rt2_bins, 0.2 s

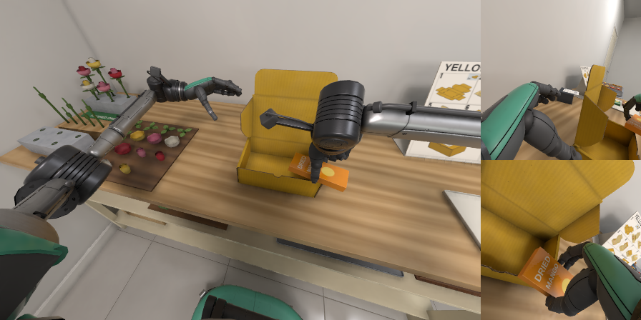R 443 -92 968, -5 -14 -99, 96 -28 -1, 53, tips 15 11 124, 23 78 125, 6 78 125, -10 42 56, -22 42 51. L 607 192 1028, -25 -83 -50, -76 48 -43, 96, tips 15 12 123, 21 -106 124, 4 -106 126, -13 -107 122, -28 -103 103. Base. Camera 148 21 1275, 66 19 -72, 24 -97 -4

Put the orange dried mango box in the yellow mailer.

0 137 162 126 128 128 154 154 128 128 128 128 128 128 128 128 128 128 128 128 128 128 128 128 128 128 128 128 128 0 128 128 128 128 128 128 128 128 128 128 128 128 128 128 128 128 128 128
